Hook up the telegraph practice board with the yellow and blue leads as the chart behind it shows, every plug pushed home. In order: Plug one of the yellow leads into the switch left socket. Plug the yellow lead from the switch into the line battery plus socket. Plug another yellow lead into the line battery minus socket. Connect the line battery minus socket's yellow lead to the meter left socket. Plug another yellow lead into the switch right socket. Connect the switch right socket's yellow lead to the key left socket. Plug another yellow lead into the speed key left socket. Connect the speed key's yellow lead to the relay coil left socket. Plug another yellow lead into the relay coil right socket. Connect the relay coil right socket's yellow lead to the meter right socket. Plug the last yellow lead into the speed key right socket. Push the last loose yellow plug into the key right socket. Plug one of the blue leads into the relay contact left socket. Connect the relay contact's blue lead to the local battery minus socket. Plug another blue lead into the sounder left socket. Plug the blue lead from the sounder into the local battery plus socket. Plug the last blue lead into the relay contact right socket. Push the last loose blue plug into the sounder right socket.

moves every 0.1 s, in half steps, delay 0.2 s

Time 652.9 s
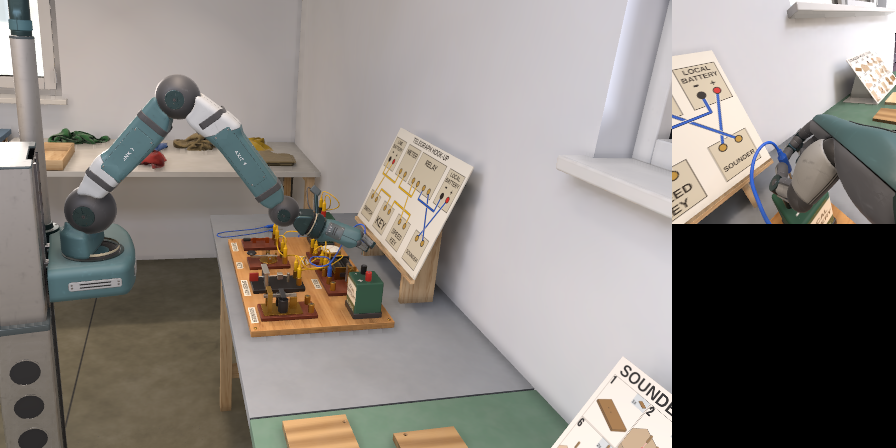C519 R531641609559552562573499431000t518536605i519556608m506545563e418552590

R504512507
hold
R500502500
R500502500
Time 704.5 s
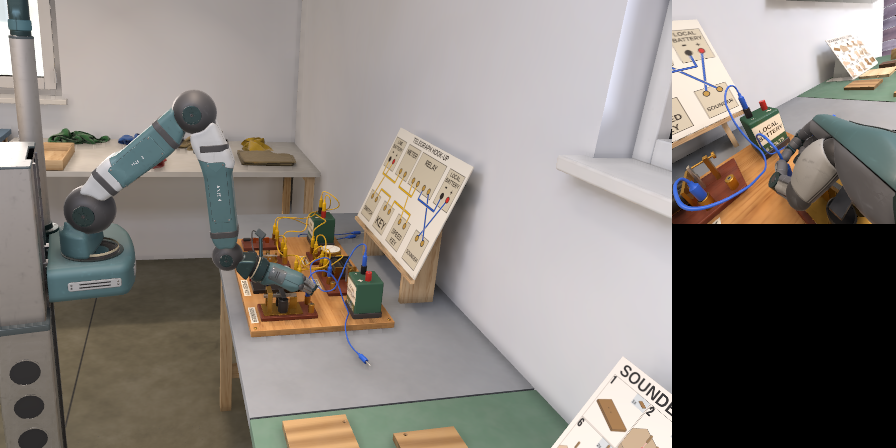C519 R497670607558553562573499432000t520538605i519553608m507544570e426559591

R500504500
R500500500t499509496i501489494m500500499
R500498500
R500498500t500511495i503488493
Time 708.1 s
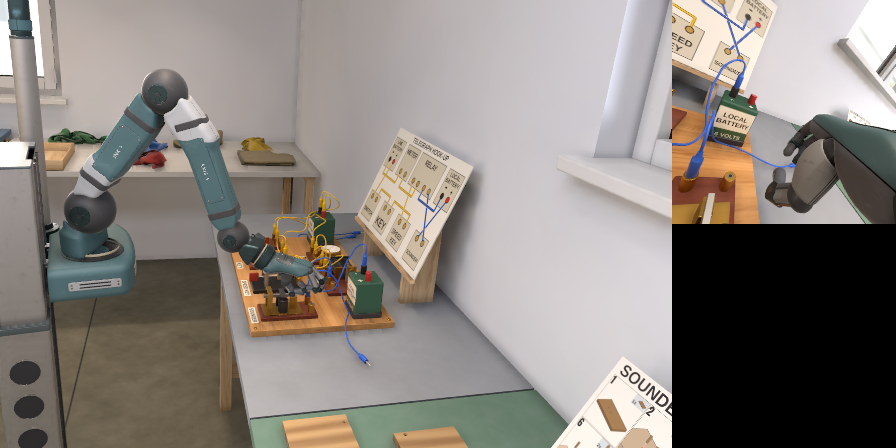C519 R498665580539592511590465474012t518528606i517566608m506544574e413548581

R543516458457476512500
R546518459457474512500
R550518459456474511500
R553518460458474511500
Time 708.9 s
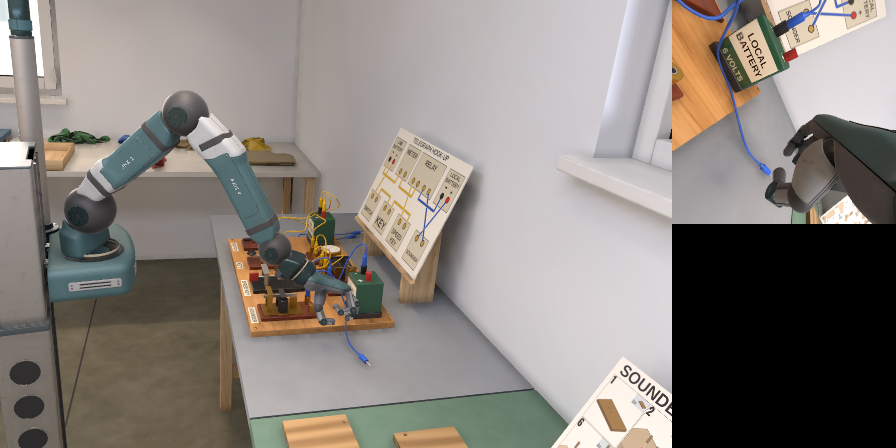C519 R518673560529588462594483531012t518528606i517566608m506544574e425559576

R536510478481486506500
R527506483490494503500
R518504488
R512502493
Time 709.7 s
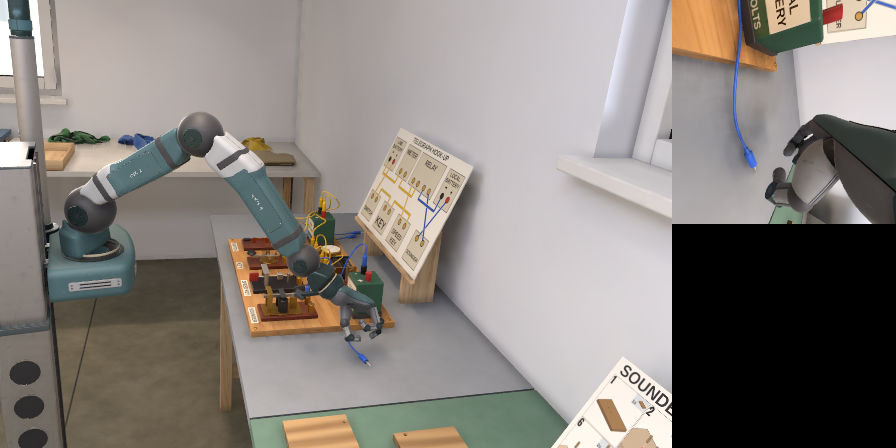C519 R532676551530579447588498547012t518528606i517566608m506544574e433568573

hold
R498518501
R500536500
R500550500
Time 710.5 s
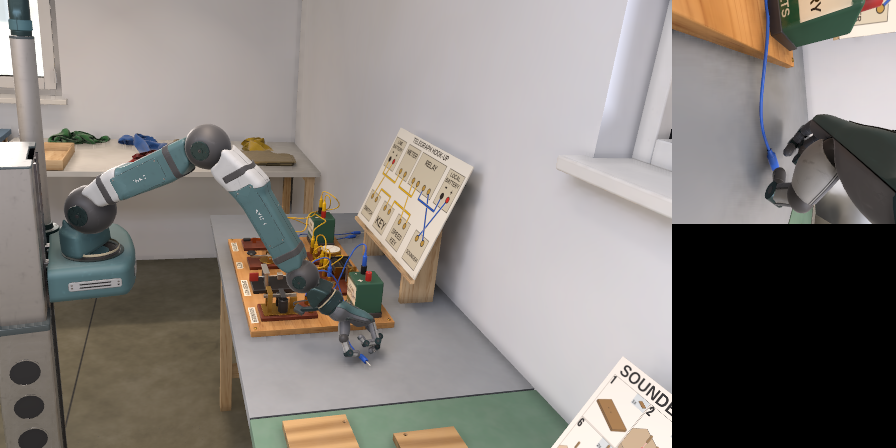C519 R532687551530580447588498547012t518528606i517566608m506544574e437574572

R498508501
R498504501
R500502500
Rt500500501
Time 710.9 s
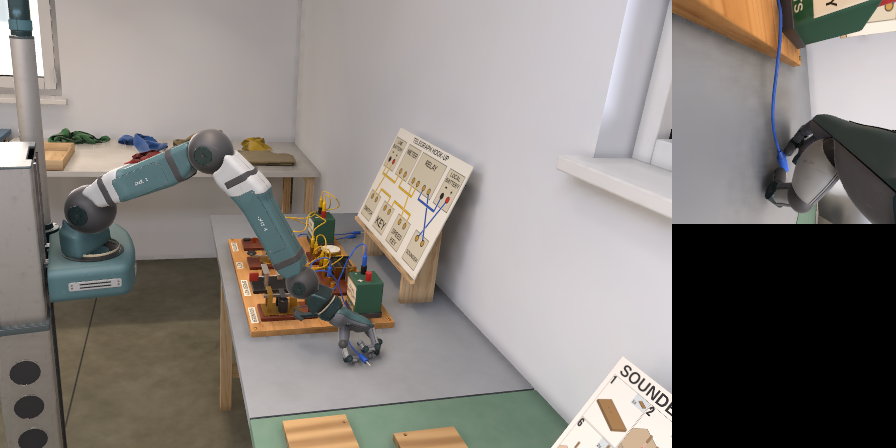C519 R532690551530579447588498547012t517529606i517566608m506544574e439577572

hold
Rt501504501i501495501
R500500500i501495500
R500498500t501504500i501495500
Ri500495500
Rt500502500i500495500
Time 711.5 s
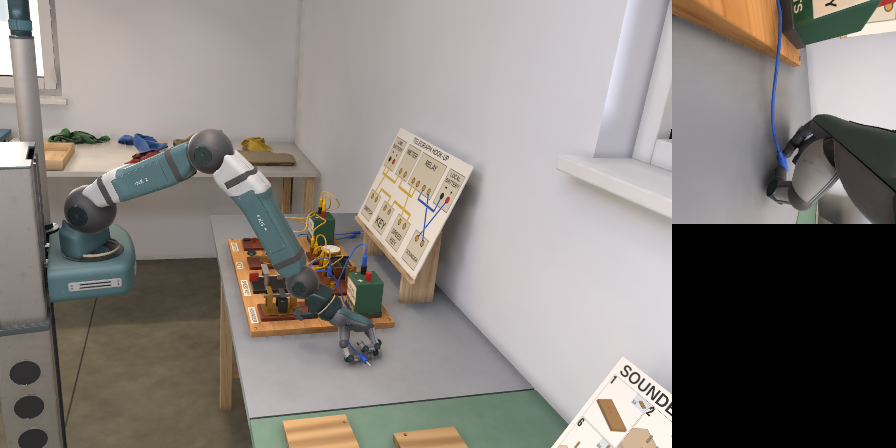C519 R532690551530579447588498547006t517532607i518562608m506544574e439577572

Rt500502500i500495500
Rt500499500i500499500
Rt501504497i501495497m500500499
Rt501510494i502490493m500500497
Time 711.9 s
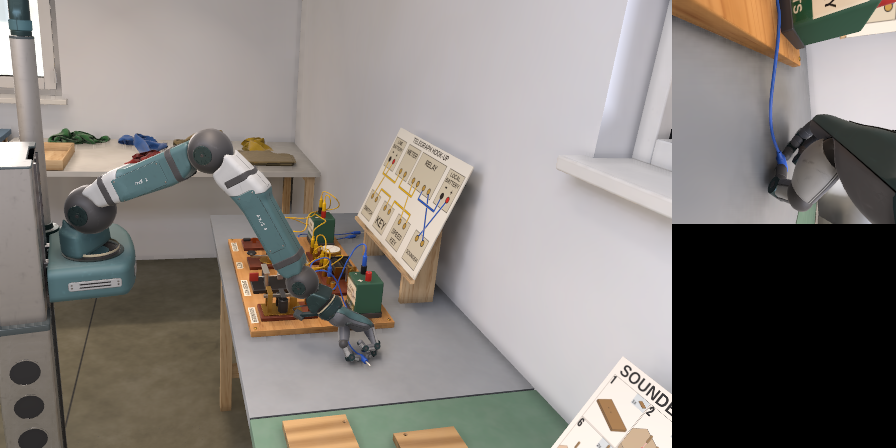C519 R532690551530579447588498547002t518533607i518557609m506544574e439577572

Rt502514492i503487491
Rt501511494i502489493m500500497
Rt501509496i502491495m500500497
Rt500507497i501492496m500500497
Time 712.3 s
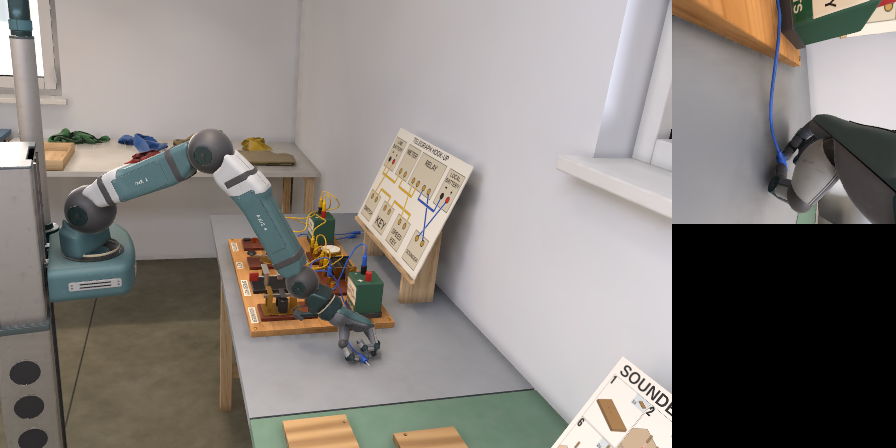C519 R532690551530579447588498547002t518534606i518557608m506544571e439577572

Rm500500497
Rm500500497
R500496500t501508496i502491495m500500497
R500492500m500500497
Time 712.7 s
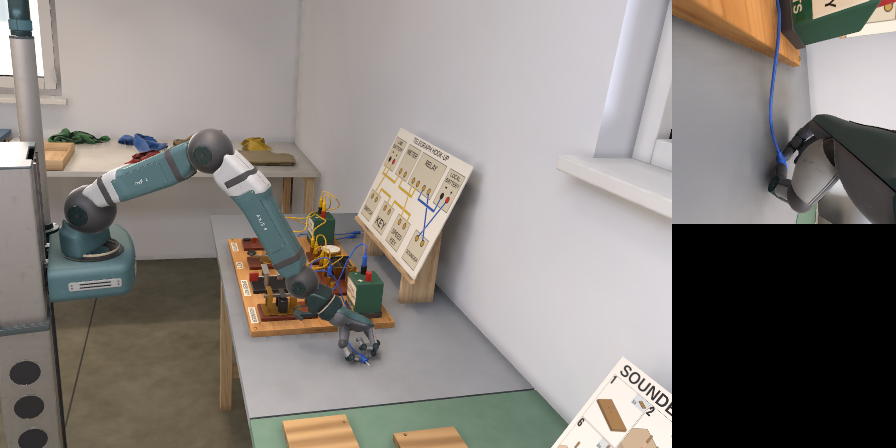C519 R532690551530579447588498547002t518534606i518557608m507544567e439577572

R500486500m500500497
R500478500m500501498
R500470500
R500462500
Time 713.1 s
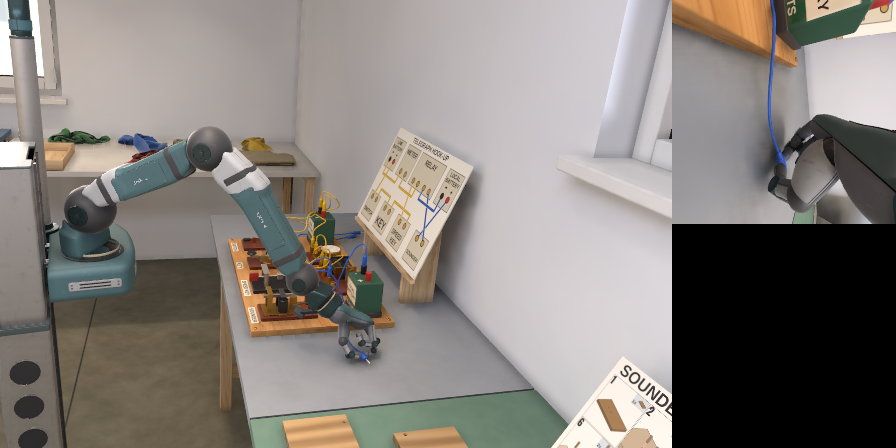C519 R532687551530579447588498547002t518534606i519557608m507544563e438575572

R500464500
R500470500
R499484498
R499492498
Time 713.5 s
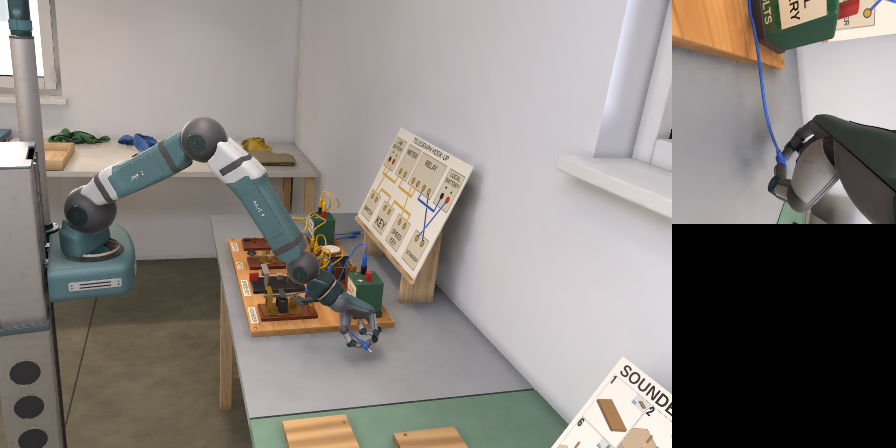C519 R532680551530579447588498547002t518534606i519557608m507545563e435571573

hold
R500500500
hold
R500486504
R500466509500498500500
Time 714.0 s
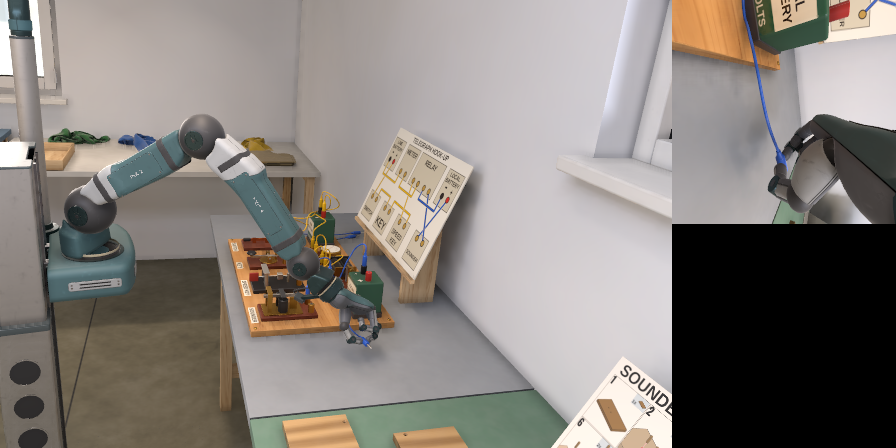C519 R532678551530579447588498547002t518534606i519557608m507545563e434569573

R501442518504500498500
R502420524508504498500
R502406529516510496500
R502402533526516493500
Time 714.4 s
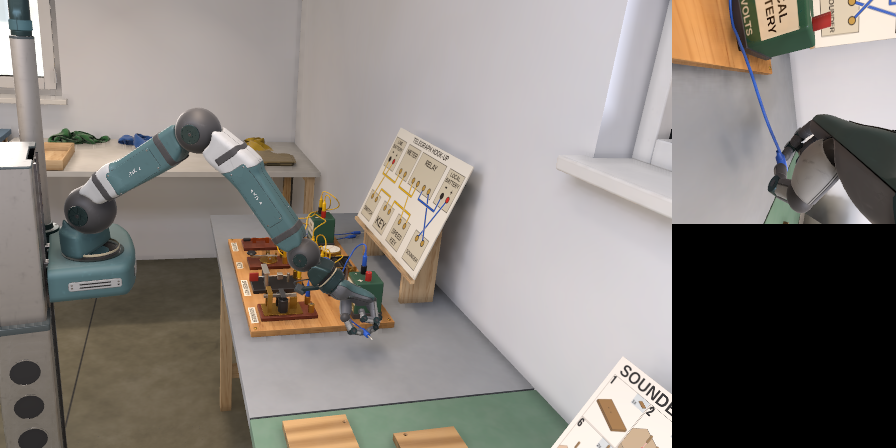C519 R532671553531580448588497547002t518534606i519557608m507545563e431565574

R504406537534522491500
R504416537540526490500
R503428535540526490500
R502440533542526489500
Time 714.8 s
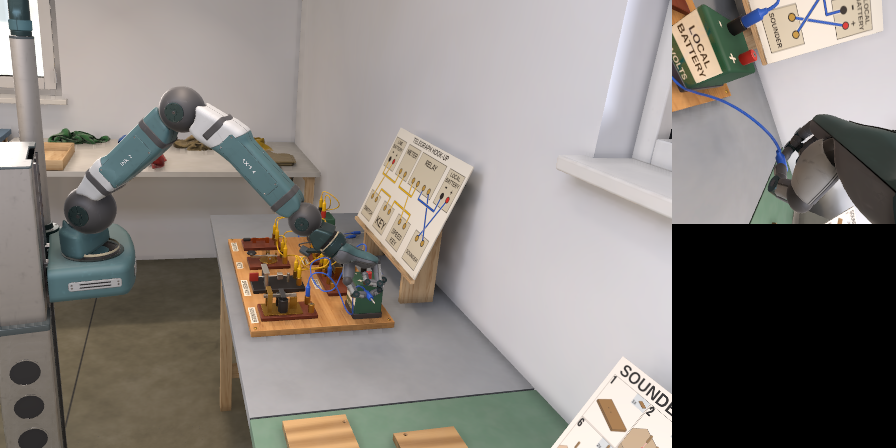C519 R532651560530587460592485535002t518534606i519557608m507545563e421555578

R502452533543528490500
R502460533544528489500t500509496
R504468532544526489500
R501476531544526489500
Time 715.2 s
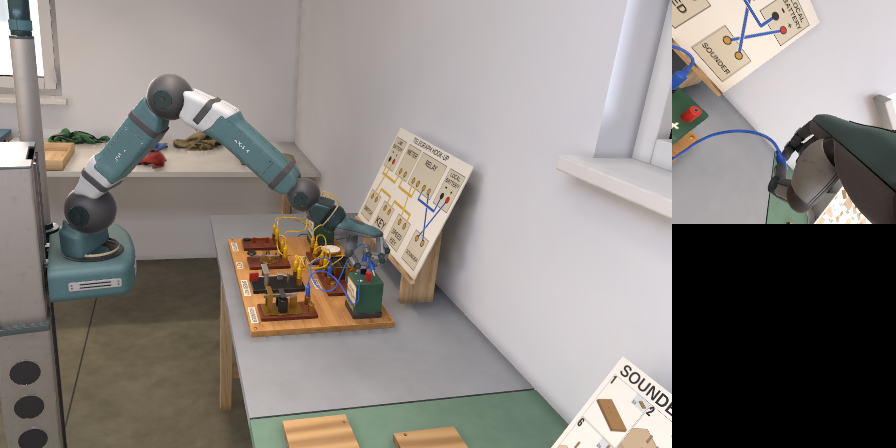C519 R533637569530594483595471508002t518534606i519557608m507545563e415550580

R501484531545526491500
R501488531545524491500
R502496533545524491500t501508496
R500502534547524490500
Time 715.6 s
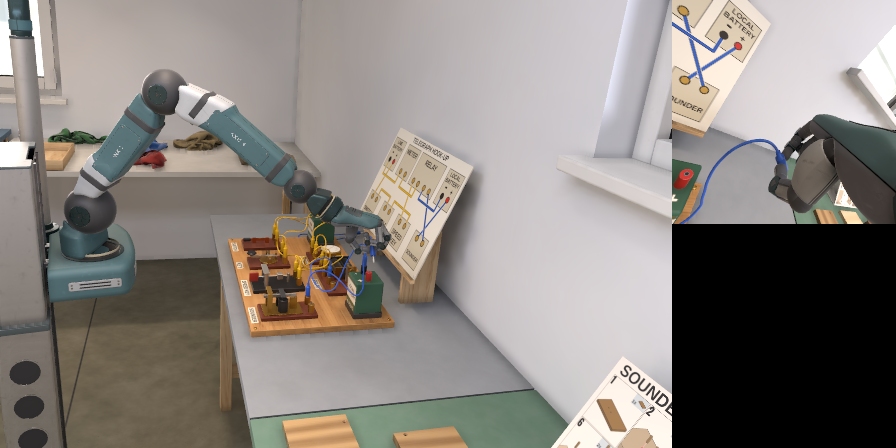C519 R533632576536593508591466478002t518534606i519557608m507545563e412548581

R500508534548522492500
R500516534546522493500
R500524538546520493500
R500532541548520492500
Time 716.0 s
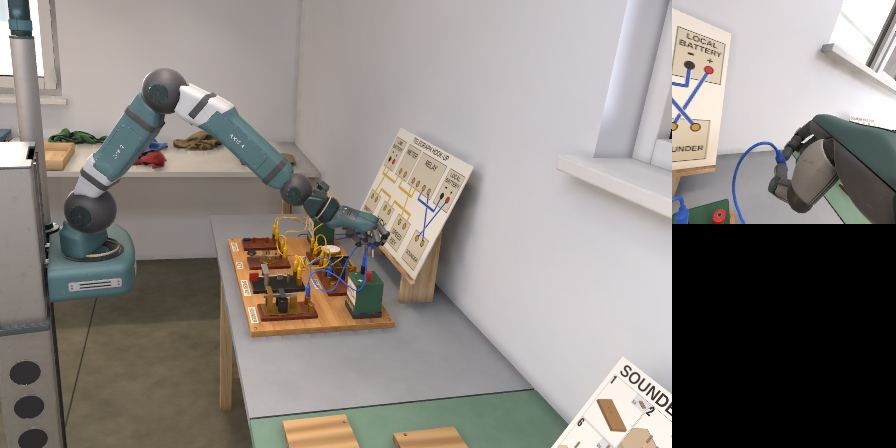C519 R534631585546583532583473451002t518534606i519557608m507545563e412548583

R501538540545516494500
R501544540537512496500
R503540535521506497500
R503532526509500500500
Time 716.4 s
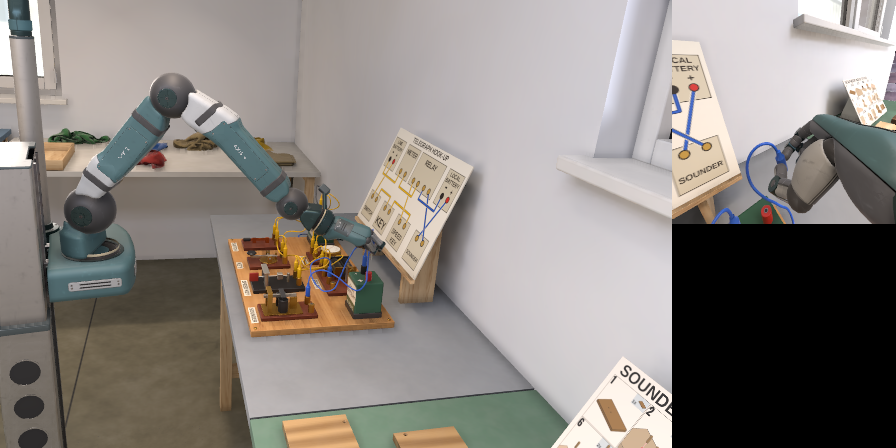C519 R534637594556566550573490433002t518534606i519557608m507545563e416550585

R501524518502498499500
R500516512500498500500
R501508506
R501502502
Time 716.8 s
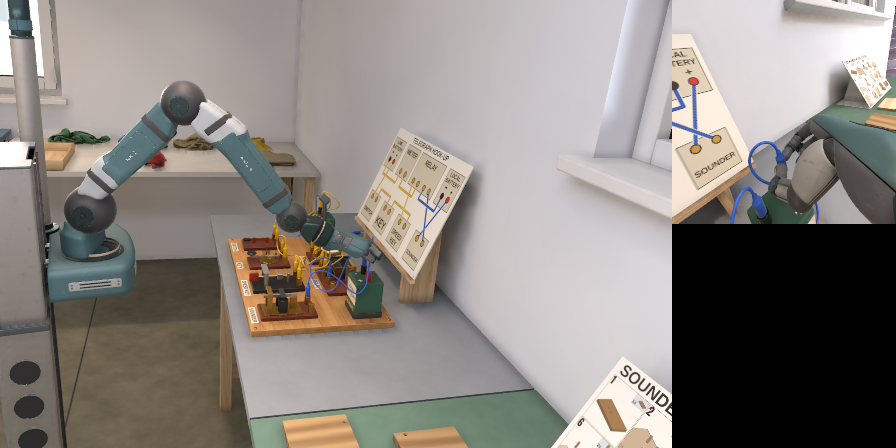C519 R535645600557560556572496431002t518534606i519557608m507545563e421554587

hold
hold
R483494498
R467490498
R461496496
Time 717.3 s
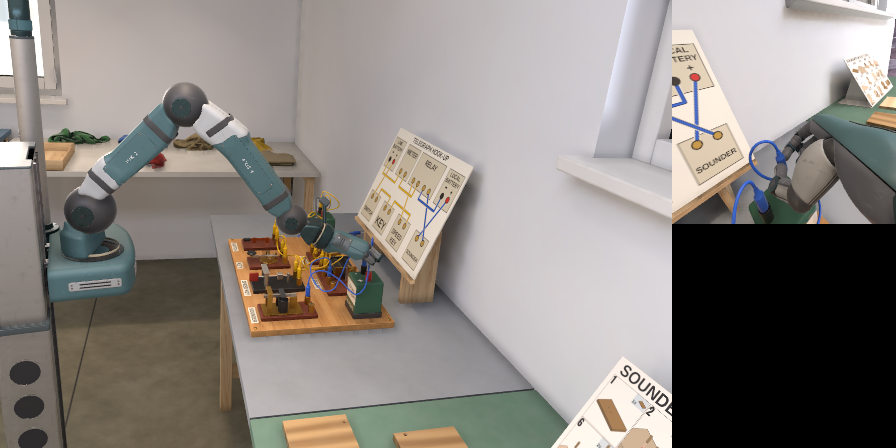C519 R535646601557560556572496431002t518534606i519557608m507545563e422555587

R467510498
R481516499
R496512500
R503508501
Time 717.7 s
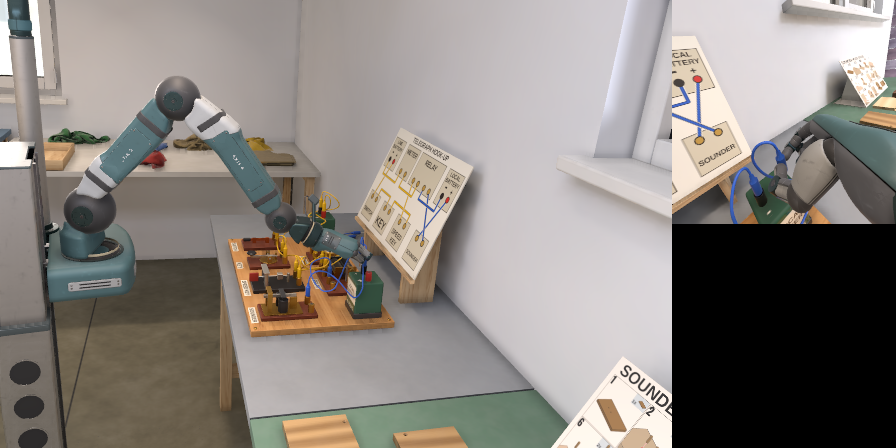C519 R528645600557560556572496431002t518534606i519557608m507545563e418552587

R503506501
hold
hold
R500500500
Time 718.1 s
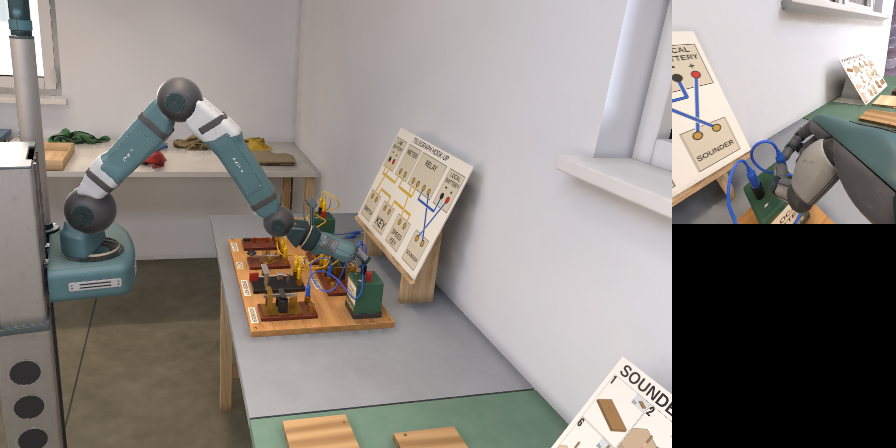C519 R527648600557560556572496431002t518534606i519557608m507545563e419552587

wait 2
R506486499501500502500
R512472498
R521474500501502502500
R530482504503500501500
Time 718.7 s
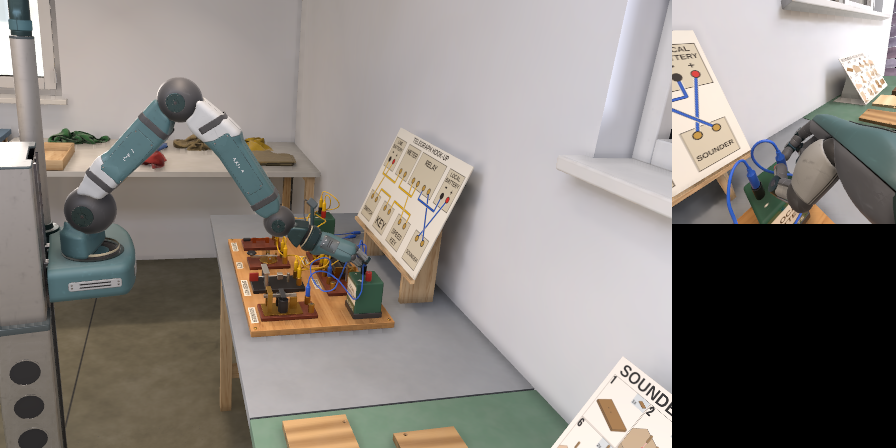C519 R528647600557560556572497431002t518534606i519557608m507545563e418552587

R533492507
R533498507
R533502507
R531510506
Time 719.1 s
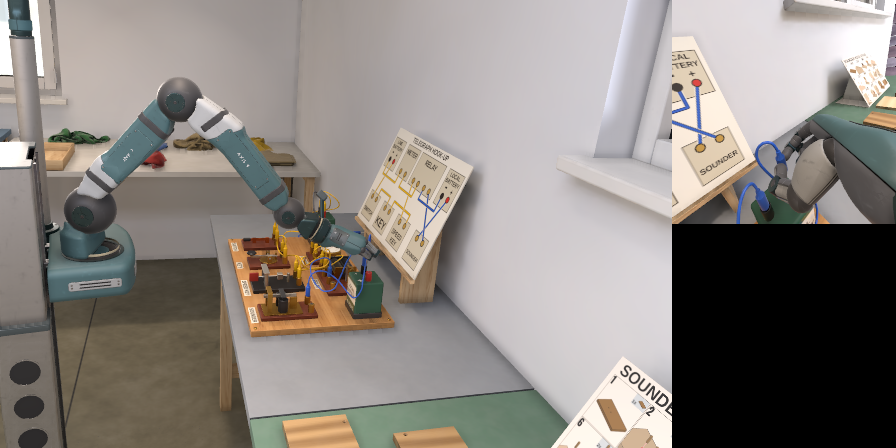C519 R534643601556560557572498430002t518534606i519557608m507545563e419553587

R521520505
R505528502500500500500
R486520499
R472510495
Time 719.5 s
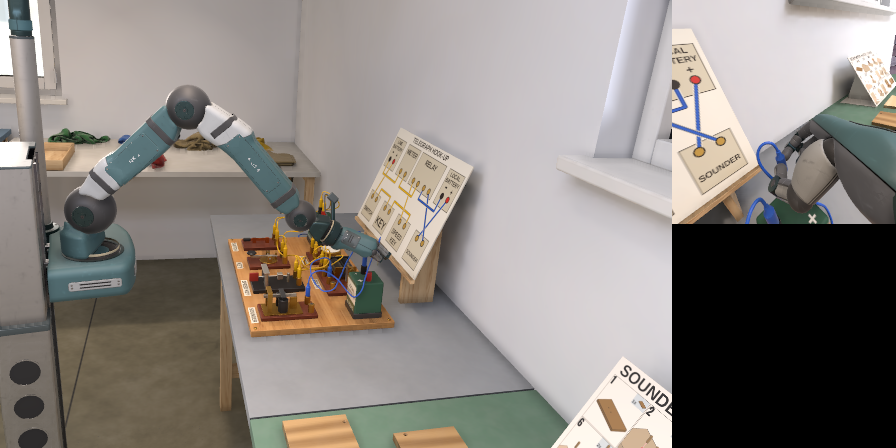C519 R540645602556560557572498431002t518534606i519557608m507545563e424557588

R476502493
R485502494
R494500497
R496500497500500500500
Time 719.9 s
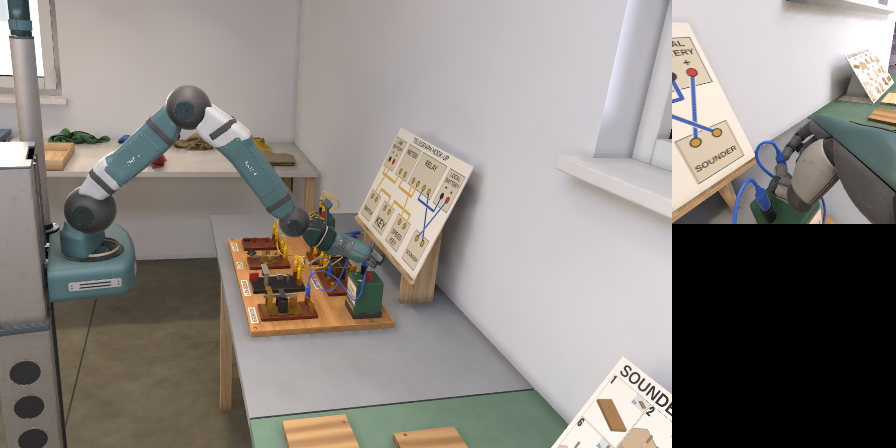C519 R536648601556560557572498431002t518534606i519557608m507545563e423556588

hold
hold
hold
R499500498
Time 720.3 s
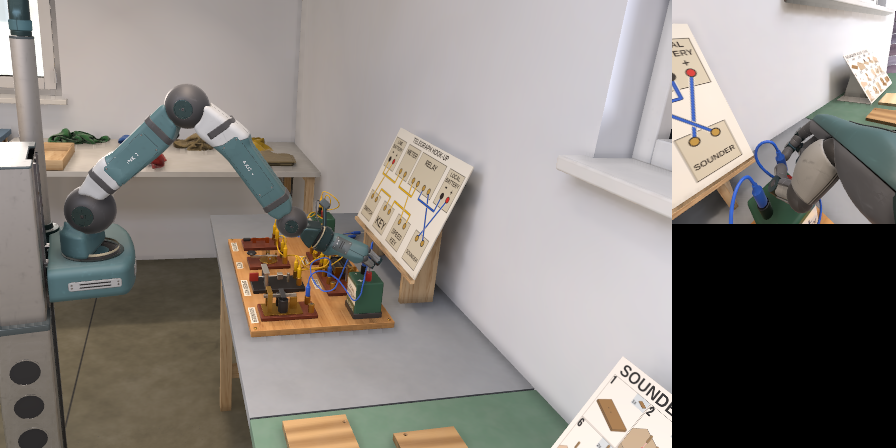C519 R535648601556560557572498430002t518534606i519557608m507545563e423556587

hold
R500502500
R500504500
R500506500
R500506500
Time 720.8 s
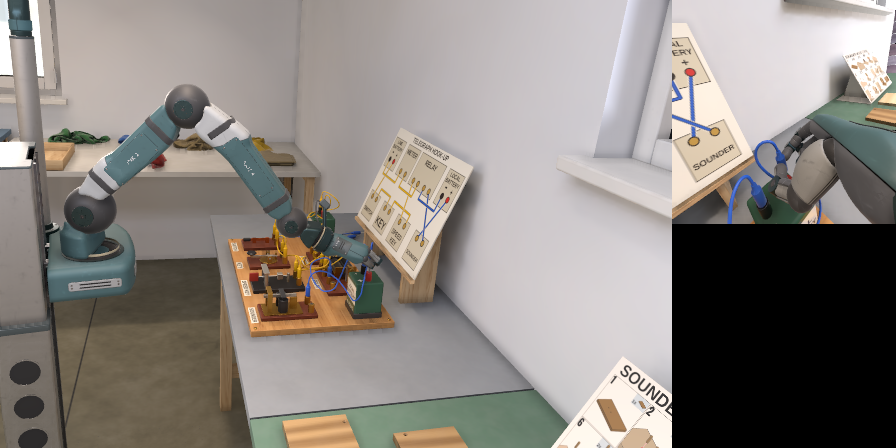C519 R535648601556560557572498430002t518534606i519557608m507545563e423556587

R500504500
R500502500
hold
hold
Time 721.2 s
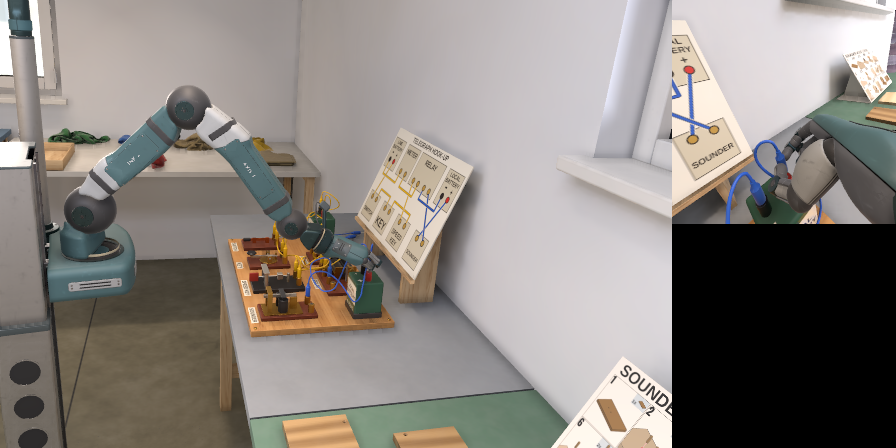C519 R535649601556560557572498430002t518534606i519557608m507545563e423556587

R500502500
R500504500
R500504500
R499504498t501509495i501490494
R499506498t502511494i502488493
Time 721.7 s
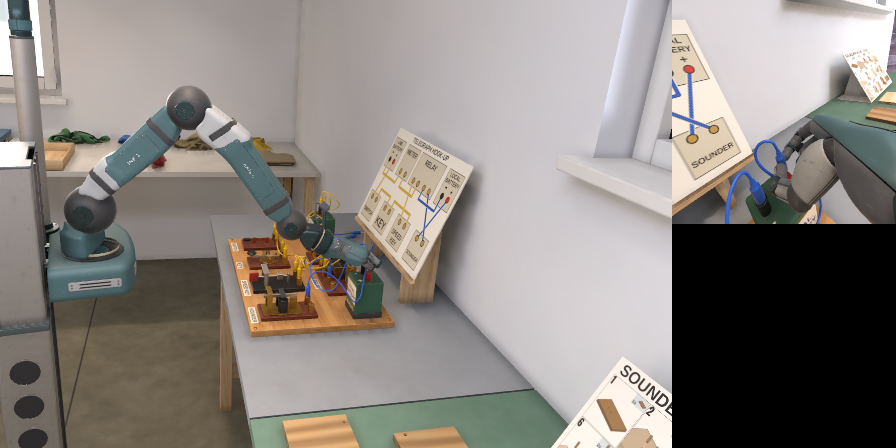C519 R535650601557560557572498430002t518534606i519557608m507545563e424556587

R500506500t502513493i503487492
R498508501t501515492i503485491
Rt501517490i504484489
R500506500t501519489i504483488
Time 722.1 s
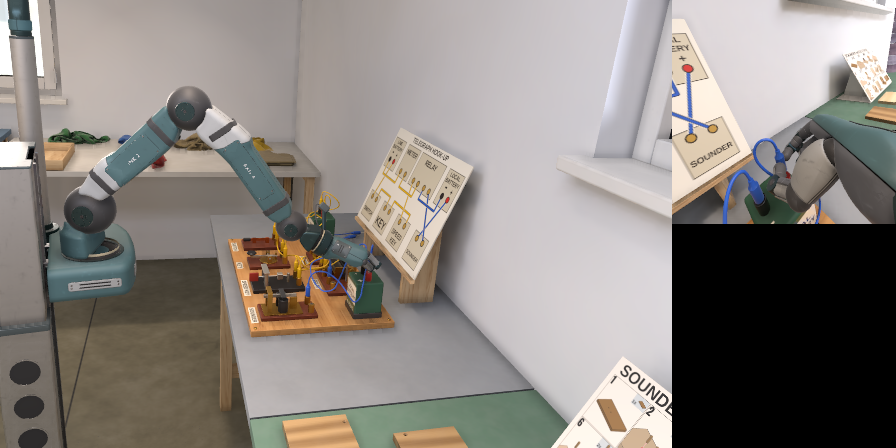C519 R535650601557560557572498430002t520534606i518557608m507545563e424557587

hold
R500506500501500502500
hold
hold
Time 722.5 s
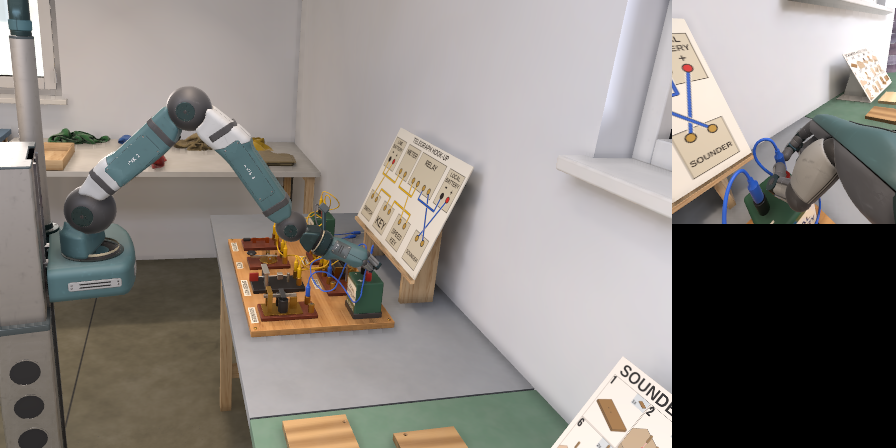C519 R535650600557560557572498430002t520534606i518557608m507545563e424557587

hold
R499510503
R499512503
R501514502
R501512502
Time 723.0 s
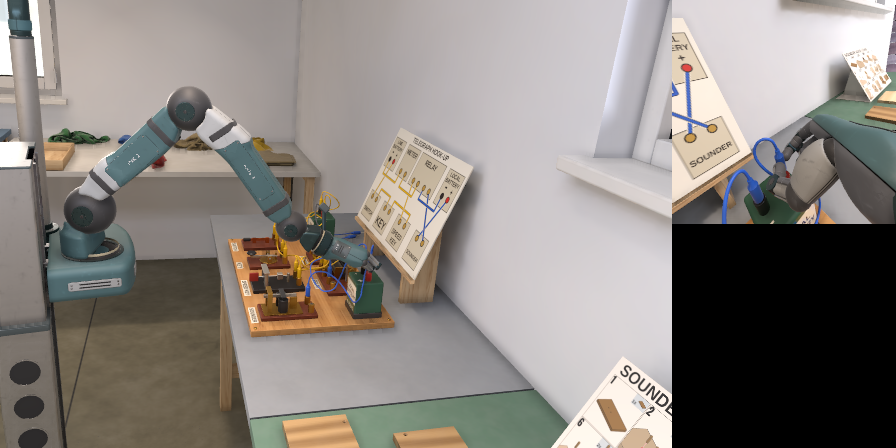C519 R535651600557560557572498430002t520534607i518557608m507545563e424557587

R498510501
hold
hold
R499512503t500521486i505480486
